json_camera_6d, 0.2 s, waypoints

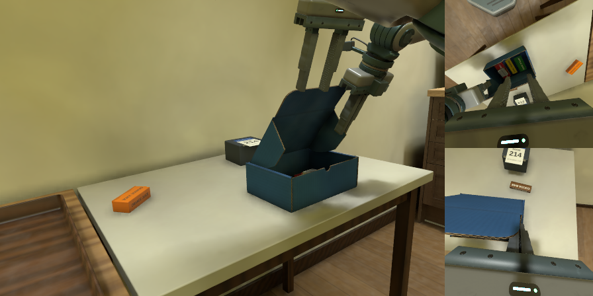R 320 -52 823, -21 79 58, 86 -14 50, 2. L 196 -137 664, -10 86 49, -96 6 -29, 46. Base. Camera 322, -6 -97 -24
{"right": {"position": [0.320, -0.052, 0.823], "rotation": [-0.471, -0.599, 0.647, 0.857, -0.138, 0.496], "gripper": 0.002}, "left": {"position": [0.196, -0.137, 0.664], "rotation": [0.274, 0.501, -0.821, -0.957, 0.055, -0.286], "gripper": 0.046}, "base": [0.000, 0.000, 0.000]}

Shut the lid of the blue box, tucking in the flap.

{"right": {"position": [0.320, -0.052, 0.823], "rotation": [-0.469, -0.600, 0.648, 0.858, -0.135, 0.496], "gripper": 0.000}, "left": {"position": [0.210, -0.165, 0.690], "rotation": [0.110, 0.442, -0.890, -0.992, -0.013, -0.129], "gripper": 0.046}, "base": [0.000, 0.000, 0.000]}
